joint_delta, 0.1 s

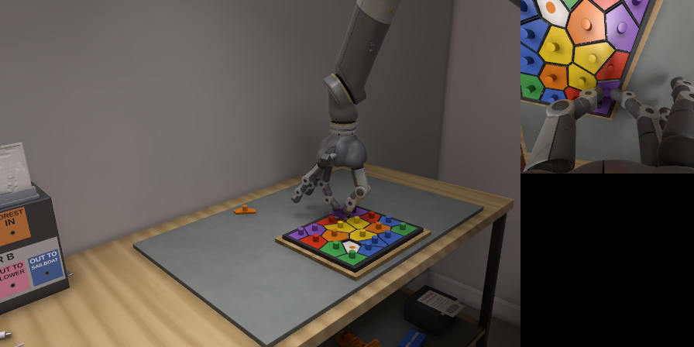R joints -7 47 -25 103 21 42 -49, 592 -118 61, 0 0 -100, 100 1 0, 9, tips 0 -18 176, 30 111 168, 0 15 179, -30 111 168. Torso joints 872. Base. Camera 137 787 487, 58 -75 -32, -80 -60 -4

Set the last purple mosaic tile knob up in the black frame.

R502504502498502498500491t500504499i500500500m500494497r500501499 B500500500
